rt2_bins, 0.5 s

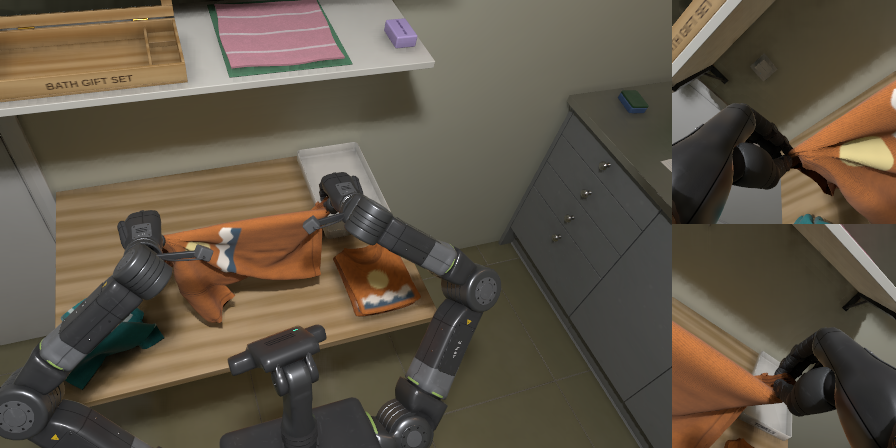R 554 -178 359, 39 0 -92, 92 -1 39, 0, tips 16 45 121, 19 60 125, 4 59 125, -12 54 122, -28 55 109. L 545 191 353, 39 0 -92, -92 0 -39, 0, tips 13 -47 121, 19 -58 126, 4 -51 123, -13 -49 122, -28 -51 109. Base. Camera -172 124 1244, 58 -26 -77, -31 -95 9

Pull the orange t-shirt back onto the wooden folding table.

0 161 128 106 128 136 128 255 128 128 128 128 128 128 128 128 128 128 128 128 128 128 128 156 128 105 129 135 128 255 128 128 128 128 128 128 128 128 128 128 128 128 128 128 128 128 128 128
